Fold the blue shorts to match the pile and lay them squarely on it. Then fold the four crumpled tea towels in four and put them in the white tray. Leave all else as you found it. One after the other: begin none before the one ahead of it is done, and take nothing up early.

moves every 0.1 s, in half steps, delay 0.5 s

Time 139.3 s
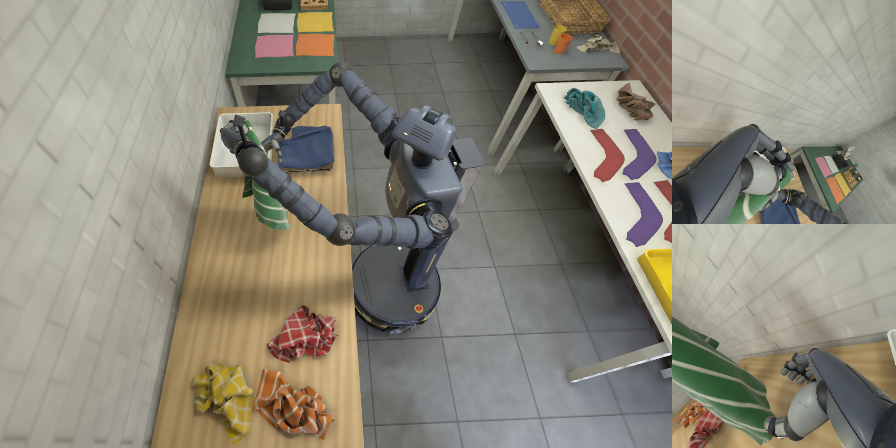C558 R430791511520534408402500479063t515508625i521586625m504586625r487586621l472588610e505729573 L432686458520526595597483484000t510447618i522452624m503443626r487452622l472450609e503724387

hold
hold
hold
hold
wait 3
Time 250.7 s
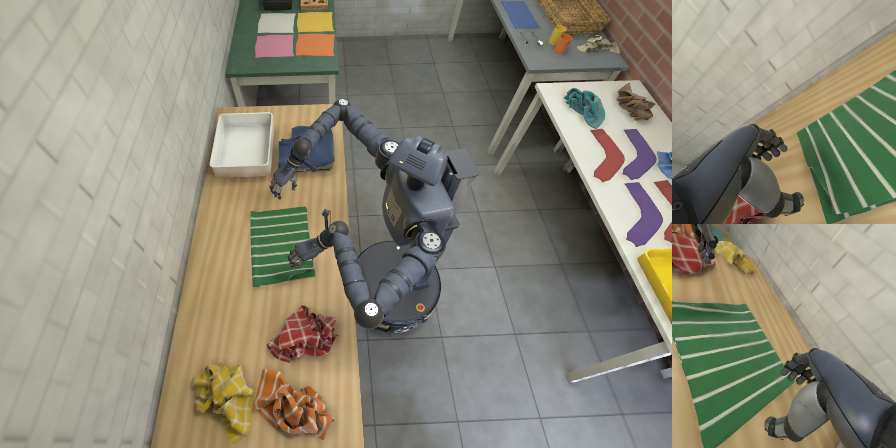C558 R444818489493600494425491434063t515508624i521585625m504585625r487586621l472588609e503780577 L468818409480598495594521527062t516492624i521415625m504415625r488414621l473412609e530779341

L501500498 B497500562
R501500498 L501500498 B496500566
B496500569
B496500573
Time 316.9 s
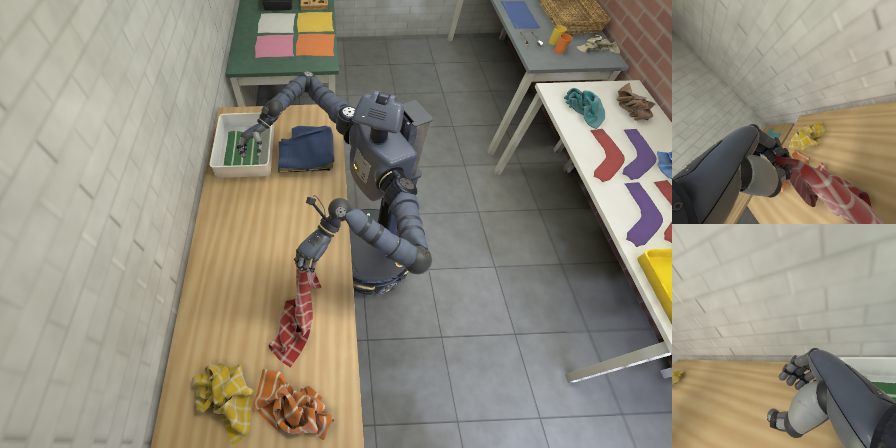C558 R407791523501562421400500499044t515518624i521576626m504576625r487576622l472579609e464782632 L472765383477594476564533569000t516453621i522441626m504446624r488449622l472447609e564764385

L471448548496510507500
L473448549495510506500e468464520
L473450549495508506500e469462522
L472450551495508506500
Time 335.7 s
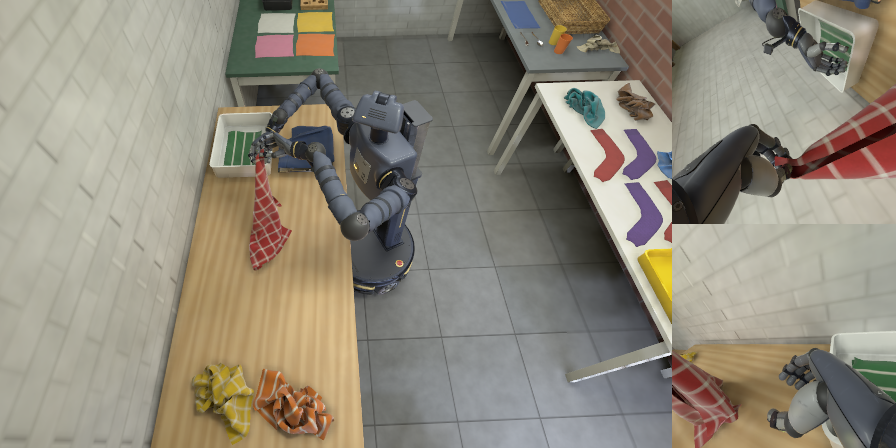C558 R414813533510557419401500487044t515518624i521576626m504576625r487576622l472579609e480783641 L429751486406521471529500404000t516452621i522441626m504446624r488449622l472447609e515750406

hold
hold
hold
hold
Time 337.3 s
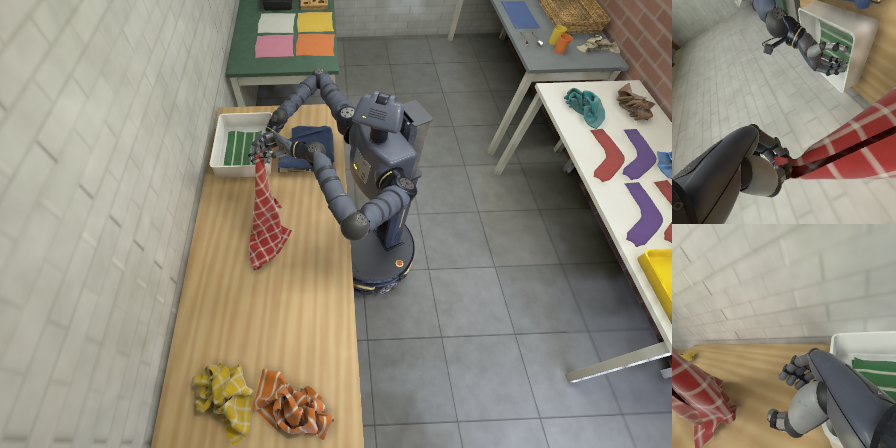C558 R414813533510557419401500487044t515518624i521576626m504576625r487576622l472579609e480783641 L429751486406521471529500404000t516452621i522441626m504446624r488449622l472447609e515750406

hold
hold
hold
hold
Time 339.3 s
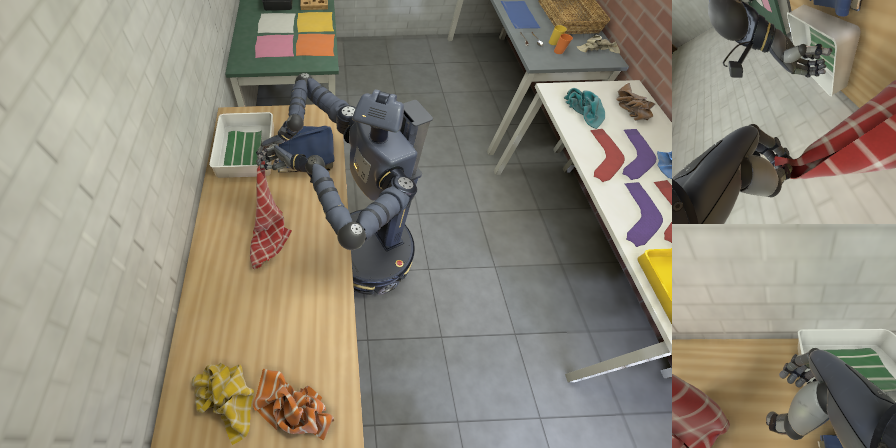C558 R424812529485585449403498524051t515514624i521580626m504580625r487581622l472582609e459782628 L427768483406521471529500404000t516452620i522441626m504446624r488449622l472447609e512762402

R521508484523474503500 L486532475
R522508487523474503500 L484532474
R523508485521476502500 L483530471501500498500
R524508483520482501500 L483532471e513516488
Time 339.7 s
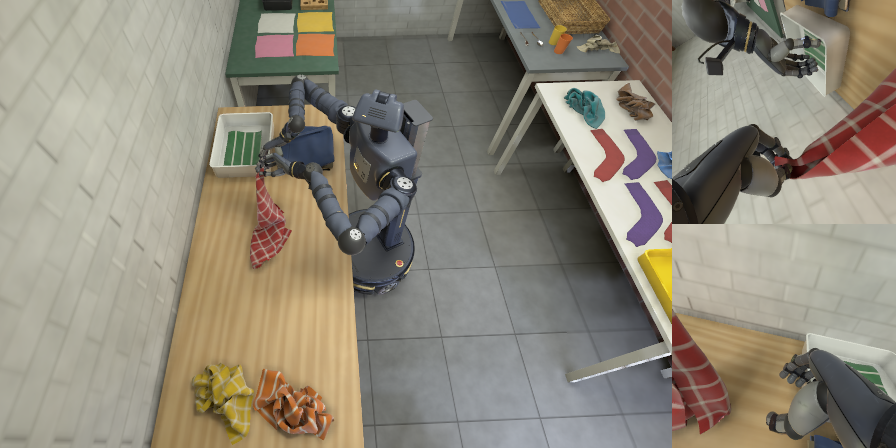C558 R428813527492592461400493504051t515514624i521580626m504580625r487581622l472582609e456781626 L425775480406521471529500404000t516452620i522441626m504446624r488449622l472447609e513768400

R527510482519494498500 L481530466504498496500e512514490
R527512482520506496500 L478532462508498493500e512516490
R525512481518512495500 L477530457511498492500e514516489
R525512481516512495500 L475528456511498492500e513510491
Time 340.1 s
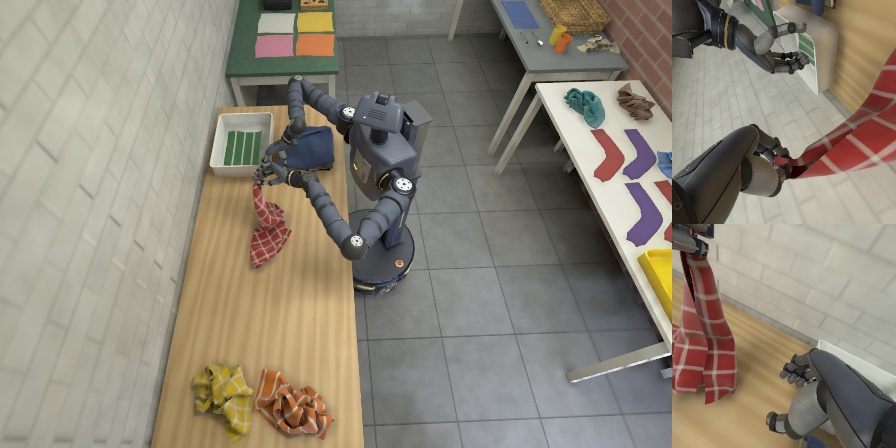C558 R433815524496597475401492485051t515514624i521580626m504580625r487581622l472582609e452779621 L421782474407521471529500404000t516452620i522441626m504446624r488449622l472447609e515773398

R524512483515512496500 L477526457509498491500
R523510485515512496500 L478522460508498493500
R521508486511508496500 L481518466
R514506489508506497500e487482462 L487514473504500496500
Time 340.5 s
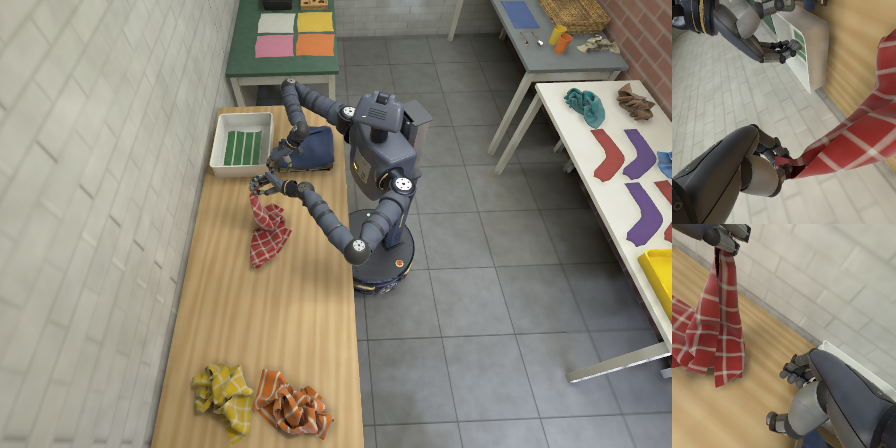C558 R438817521497599487401496487051t515514624i521580626m504580625r487581622l472582609e444776609 L417788467408527471531504405000t516452620i522441626m504446624r488449622l472447609e518777395

L493506487
R503502499 L499500497
hold
hold
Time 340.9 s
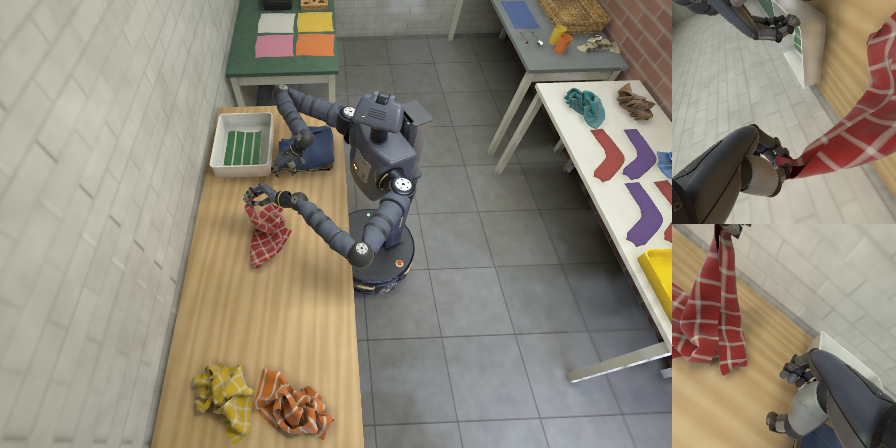C558 R443819518499600497400499494051t515514624i521580626m504580625r487581622l472582609e437773596 L413793458410533472532508406000t516452620i522441626m504446624r488449622l472447609e521778394

hold
R497502487502502501500e496482485
R495504473501506503500e494470459
R492508458501510507500e492456436
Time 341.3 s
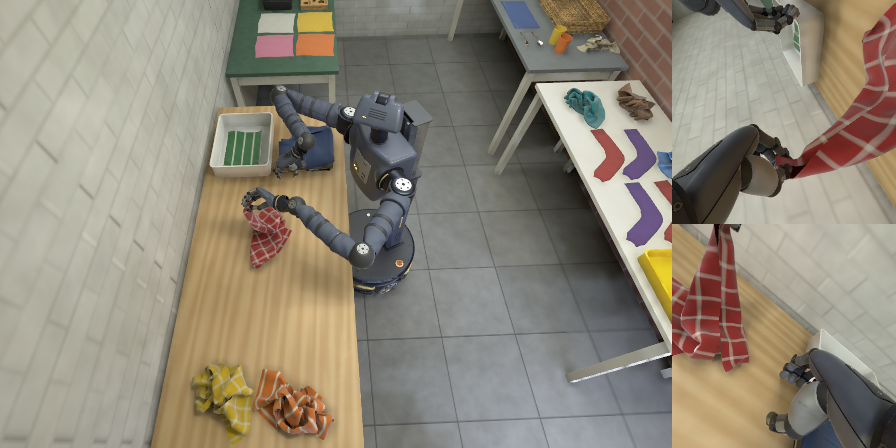C558 R444820518500600499400500496051t515514624i521580626m504580625r487581622l472582609e437771593 L412794456410534472532508406000t516452620i522441626m504446624r488449622l472447609e521777393

R490512448503514508500e492452418
R488516443502516510500e497450407
R488520443502516510500e503456405
R486524446502518510500e506468407
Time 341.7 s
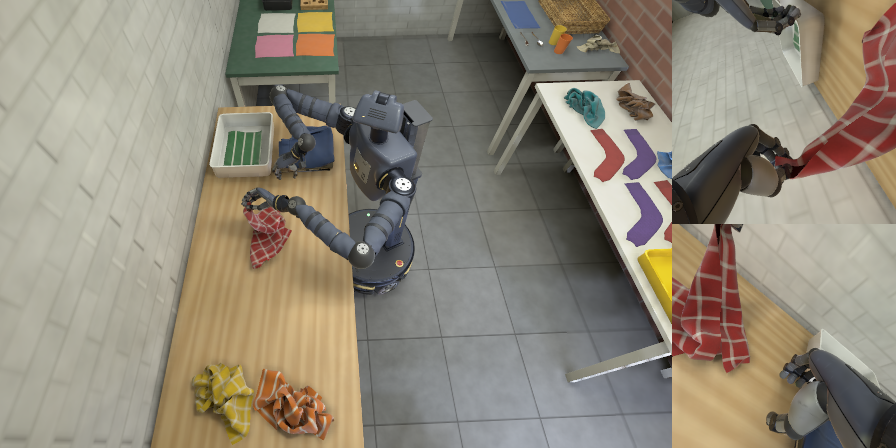C558 R443821515499600500400499498051t515514624i521580626m504580625r487581622l472582609e436768589 L412794457410534472532508406000t516452620i522441626m504446624r488449622l472447609e521777393

R486528448501520512500e509476406
R484534452502520514500e508496408
R484538456504520515500e504520415
R484544465504522515500e499548426
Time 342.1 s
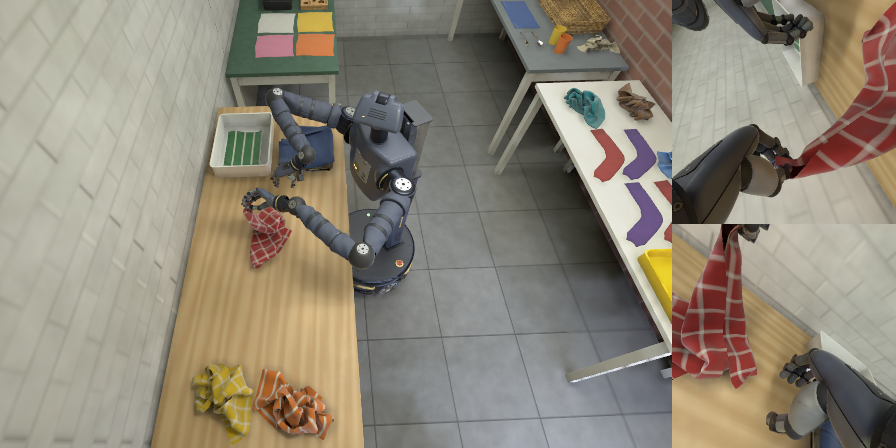C558 R440825502492600502401492511051t515514624i521580626m504580625r487581622l472582609e435758570 L412794456410534472532508406000t516452620i522441626m504446624r488449622l472447609e521777393

R482548473502524514500e501550436
R483554485502520510500
R485558495501512507500
R485558504500506504500
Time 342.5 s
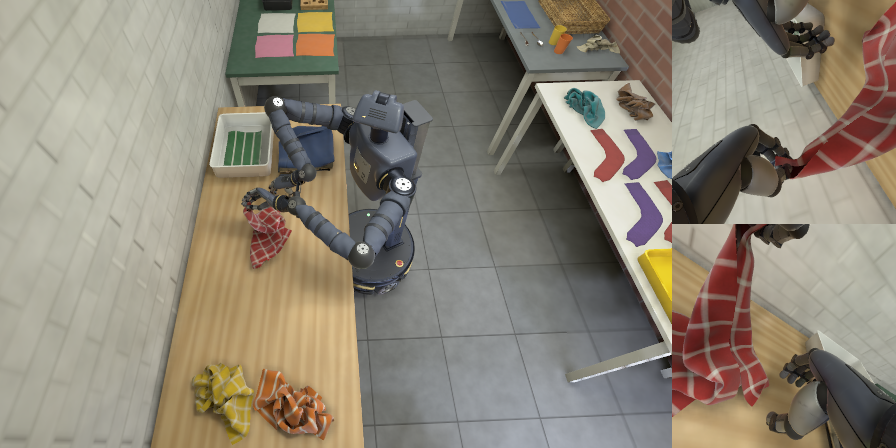C558 R436832492482598506405481525051t515514624i521580626m504580625r487581622l472582609e437757551 L412794456410534472532508406000t516452620i522441626m504446624r488449622l472447609e521777393

R485554508
R479534512
R476512513
R485502508
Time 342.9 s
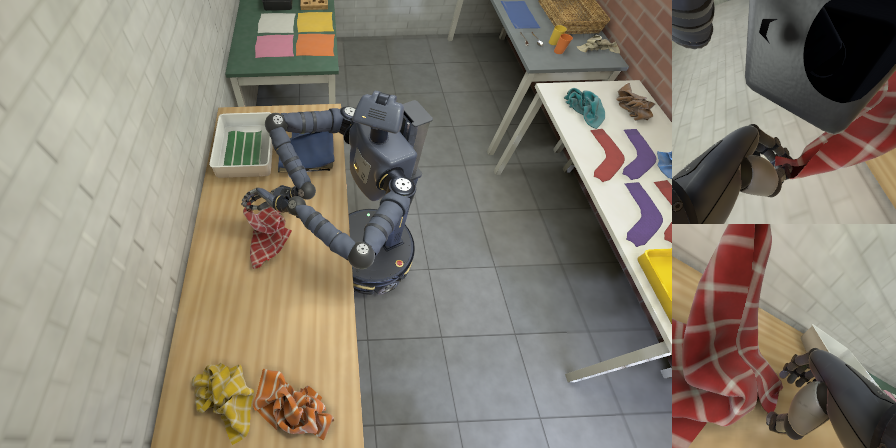C558 R433843489477597510410475536051t515514624i521580626m504580625r487581622l472582609e437768540 L412794456410534472532508406000t516452620i522441626m504446624r488449622l472447609e521777393

R494502504
hold
hold
Rt500502500i500499500r500497500l500497500
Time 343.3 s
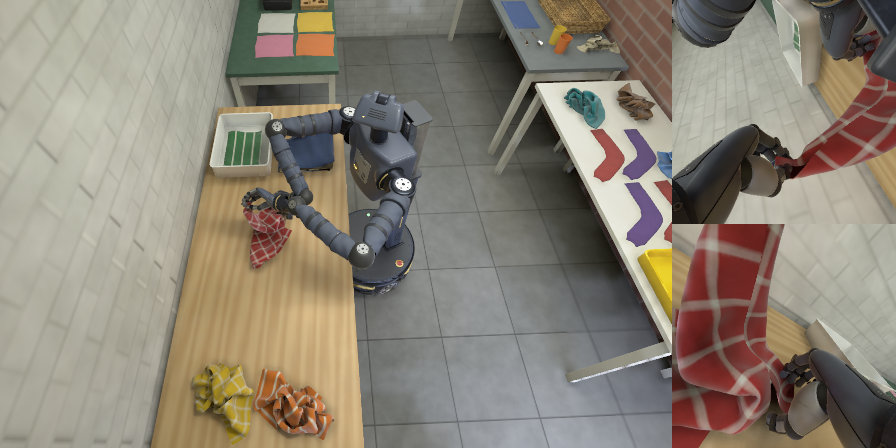C558 R428850491476597510411474537052t515513624i521580626m504580625r487581622l472582609e436772542 L412794456410534472532508406000t516452620i522441626m504446624r488449622l472447609e521777393

R496502503t500504500i500497500m500497500
R494504504502500501500t500508500m500499500r500494500l500494500
R493504505t501515498i500493499m500497499r500495500e502496496
R493502505t502523496i500488498m500494499r500495500l500496500
R491502504t501521495i500488498m500493499r500496500l500496500
R492500503t501518495i500489498m500492499r500495500l500495500
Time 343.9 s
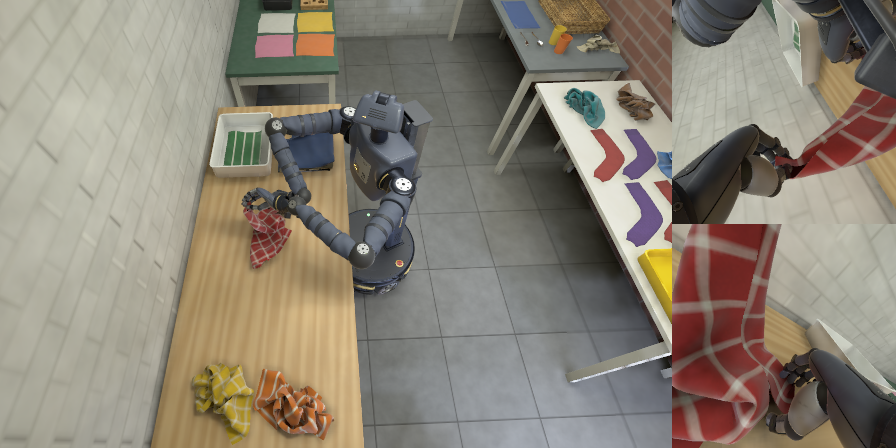C558 R428850491477597510411475537051t515514624i521579626m504580625r487579622l472580609e435772542 L412794456410534472532508406000t516452620i522441626m504446624r488449622l472447609e521777393

R494500504t500508498m500493499r500494500l500494500
R495500502t500500501i500497500m500495500r500493500l501494500
R495500502t499495503r500494500l501495500
R495500502t499494503i500500501m500498501r500495500l500495500
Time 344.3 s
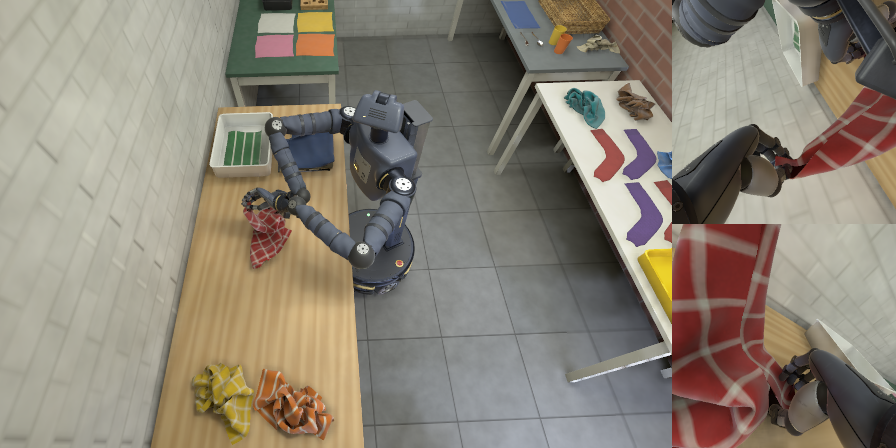C558 R426851492476597510411474537026t516531622i521570624m504575624r487574622l472576609e435772543 L412794456410534472532508406000t516452620i522441626m504446624r488449622l472447609e521777393

R496500503t499494502i500501501
R496498503t500495502r500497500l500497500
R499498502t500496502r500497500l500497500
Rt500496501
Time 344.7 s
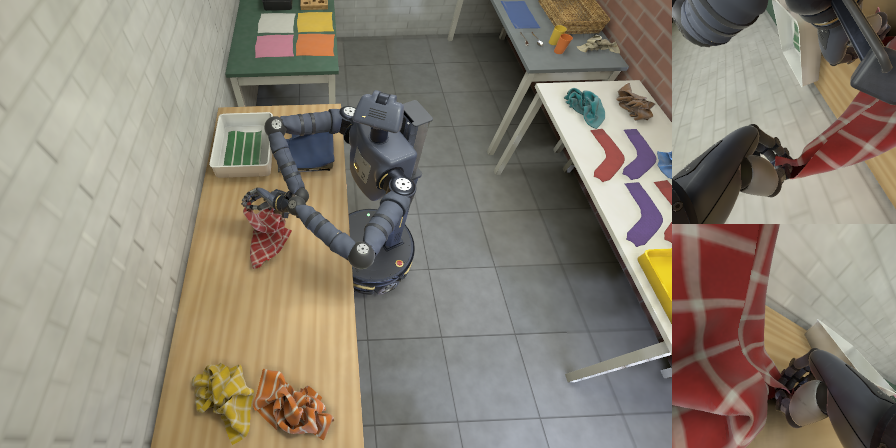C558 R425851493476597511411474537008t516542620i521562623m504567624r487567622l472569609e435772543 L412794456410534472532508406000t516452620i522441626m504446624r488449622l472447609e521777393

Ri500501501m500500501
Rr500501500l500501500
Rt500499501i500499501m500497501r500502500l500502500
Rt500504499i500498499m500499499r500499500l500499500
